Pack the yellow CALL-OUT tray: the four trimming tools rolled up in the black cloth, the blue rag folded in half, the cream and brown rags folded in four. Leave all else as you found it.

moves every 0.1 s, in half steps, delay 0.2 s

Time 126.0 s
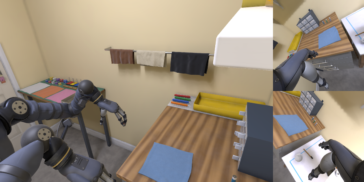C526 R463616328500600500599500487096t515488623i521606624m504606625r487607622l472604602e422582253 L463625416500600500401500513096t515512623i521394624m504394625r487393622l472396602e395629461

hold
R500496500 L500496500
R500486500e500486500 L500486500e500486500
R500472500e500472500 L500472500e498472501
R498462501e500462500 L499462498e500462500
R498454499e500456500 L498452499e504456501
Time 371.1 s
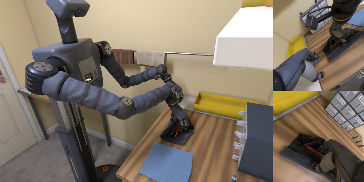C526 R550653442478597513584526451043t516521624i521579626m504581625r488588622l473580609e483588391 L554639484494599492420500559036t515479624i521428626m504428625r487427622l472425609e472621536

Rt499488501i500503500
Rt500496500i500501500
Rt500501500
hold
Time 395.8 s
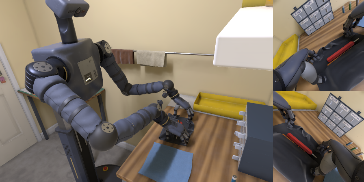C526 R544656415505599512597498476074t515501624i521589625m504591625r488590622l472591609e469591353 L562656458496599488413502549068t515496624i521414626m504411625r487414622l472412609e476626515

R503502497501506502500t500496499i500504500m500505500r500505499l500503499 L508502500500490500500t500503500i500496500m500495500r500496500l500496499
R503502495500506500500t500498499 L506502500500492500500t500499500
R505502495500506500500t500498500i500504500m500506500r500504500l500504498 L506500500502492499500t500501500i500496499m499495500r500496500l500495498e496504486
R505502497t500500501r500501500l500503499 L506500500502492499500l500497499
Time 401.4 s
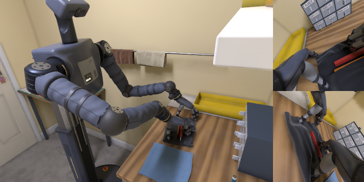C526 R546655422510598485594496533087t515496625i521597625m504597625r487598621l472598606e478580358 L568656459498599488404501528096t515512623i521399626m504394625r487394622l472396602e477626509

R497502505500486500500
R497500505500488500500t501500500
R497500505502488499500
R497500505502486499500
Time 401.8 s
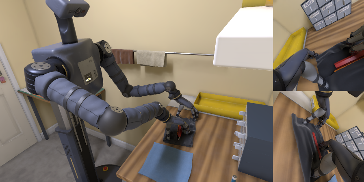C526 R545656424511598486590496543087t515495624i521597625m504597625r487598621l472598606e477579357 L568656459498599488404501528096t515512623i521399626m504394625r487394622l472396602e477626509

R497500505500486500500t501501501
R497500505500488500500e504486499
R497500505500488500500
R497502505500486500500t501501500
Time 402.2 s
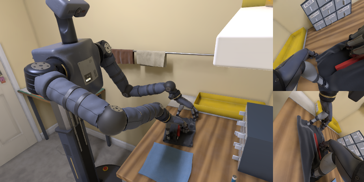C526 R545656425513598487585496552087t515495624i521597625m504597625r487598621l472598606e477577356 L568656459498599488404501528096t515512623i521399626m504394625r487394622l472396602e477626509

R497502503500490500500t501501500 L500500500
hold
Rt500502500
hold
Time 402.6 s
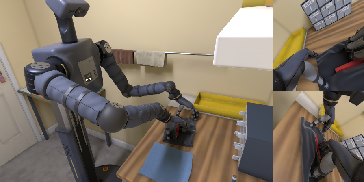C526 R544656425513598488581496558087t515495624i521597625m504597625r487598621l472598606e478575356 L568656459498599488404501528096t515512623i521399626m504394625r487394622l472396602e477626509

hold
hold
R504482499 L500486500
R506464498t501501501 L500474500
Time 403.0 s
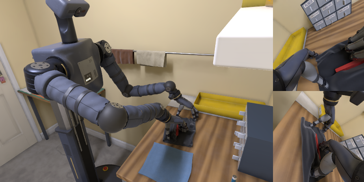C526 R544656425513598488581496558086t515496624i521597625m504597625r487598621l472598606e478575355 L568656459498599488404501528096t515512623i521399626m504394625r487394622l472396602e477626509

R505462497t500500501 L500472500
R505472497502500499500t500501500r500497500 L500480500t500497501i500499500m500503501r501503500l500502501
R507484496504510501500t500506500i500497500m500499500r500498500l500498501 L500490500t500494502i500501500r501504500
R509494494504520501500t500501499i500496500m500497500r500496500l500501500 L500496500501502502500t500498501i500500499m500504500r500502500
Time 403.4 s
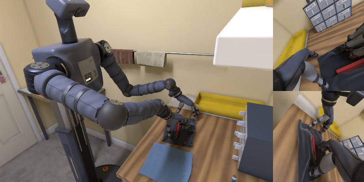C526 R545649425514598488581496558086t515497625i521597625m504597625r487598621l472598606e478571354 L568651459498599488404502528096t515512623i521399626m504394625r487394622l472396602e478626509

R509502494507524502500t499500500i500499500m500499500l500497502 Lt500496501i500502500m500504500r500504500l500501501
R509502494507524502500t500505500i500496500m500497500r500496500l501495502e499510502 L502500499502504499500t500493502i500502501m500501500r500505500l500504502
R506500492507524502500t500501500i500499500m500499500 L503500497502504499500t500497500i500503500m500503500r500502500l500499500
R506498492507524502500t500505500i500497500m500499500r500496500l500496502 L503498497500504500500t500498500i500504500m500504500r500504500l500504502
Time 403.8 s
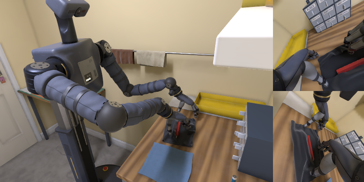C526 R547648424511599491589495546081t515499624i521594625m504595625r488593621l472596607e478573354 L568650459497599488404501529092t515507625i521400626m504400625r488399622l472398604e479625509

R506500490507524502500t500502500i500497500m500497500 Lt500500499i500502499m500504500r500504500l500505503
R508500490506524500500t500504500i500495500m500495500r500496500l500496501 L504500499500502500500t500495499i500502499m500505500l500507503
R507502488506524500500t500504500i500495500m500495500r500497500 L505500497502504501500t500497500i500503500m500505500r500504500l500503501
R507500488505524503500i500495500m500495500r500495500l500497500 L505500497t499494500i500505500m500505500r500504500l500505502
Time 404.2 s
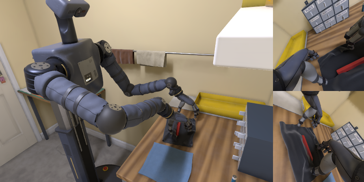C526 R548648422508600495596494529072t515504625i521590625m504592625r488589621l472590609e477575354 L569650458497599489405501532084t516503625i521404626m504403625r488404622l472404607e480625509

R507502486505524503500t500504500i500496500m500495500l499500499 L505500497500504500500i500505500m500505500r500504500
R507502486507524502500t500504500i500495500m500495500r500496500l499501499 L505500497500504500500t500493500i500508500m500505500r500504500l500505500
R507502486507524502500t500504500m500495500l499503498e499504502 L505500497500504500500t500497500i500505500m500505500r500504500
R507500486507524502500t500504500i500495500m500495500r500496500l499503498e501502504 L505498495t500494500i500505500m500505500r500508500l500503500
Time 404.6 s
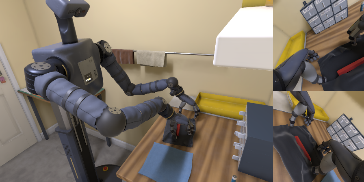C526 R549649419505600498599495510061t515509625i521584625m504586625r488584621l473583611e477578355 L570650458496599490406500534071t515496625i521410625m504410625r488409622l473411609e482624509

R506502484507524502500t500504500i500497500m500495500l499508498 L507498494500504500500t500498500i500505500m500505500r500504500l499503500
R506502484507524502500t500502500m500499500r500495500 L507500494t500494500i500505500m500505500r500507500l500505500
R506502482506524500500t500507500i500496500m500498500 L509500496500502500500t500492500i500505500m500505500l500504500
R506502482506524500500t500504500i500495500m500495500r500496500l500495500 L509500494500504500500t500490500i500505500m500505500r500505500l500505500
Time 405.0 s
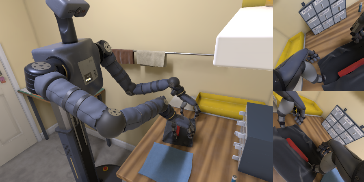C526 R551649416503600503600497491051t515513625i521579625m504580625r488580621l473586610e476579355 L572650457495599490407499537059t515491625i521418625m504416625r488416622l472417609e484623508

R506504482505524503500t500504500l500489500 L509500494502504501500t500497500i500505500m500505500r500505500l500505500
R508504481505524503500i500499500m500499500r500496500l500487500 L509500494t500496500i500505500m500505500r500505500
R507504480507524502500t500507499i500497500m500499500 L509498494500502500500t500496500i500505500m500505500r500505500l500505500
R507504480507522502500t499500500i500499500l500498500 L509498496500504500500i500505500m500505500r500505500
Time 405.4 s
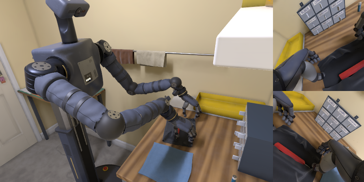C526 R552650412503600507596499473042t515518625i521574625m504575625r488575621l473580610e475582355 L574650455494599491408498539044t515483625i521424625m504423626r488423622l473424609e486622507

R503502487504514501500t500503500i500497500m500497500l500499500e502498501 L505500497t500497499i500502500m500502500r500504500l500502500
Rt499500500i500499500m500497500l500499500 Lt501489498i500506499m500503499
Rt500504500i500498500m500499500 Lt500499500i500501500m500501500
Rt500501500i501500500m500499500 Lt500492498i500504499m500503499
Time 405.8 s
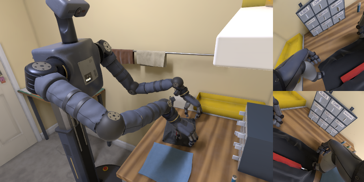C526 R554650409503599510592502460037t515521624i521572625m504574625r488573621l473575609e475583356 L575650454494599491409498541035t515478624i521429625m504428625r488428622l472427609e488621506

Rt500499500i500501500 Lt499503500i500498500m500501500
Ri500501500
R501500502t500499500 Lt500505501
Lt500502501
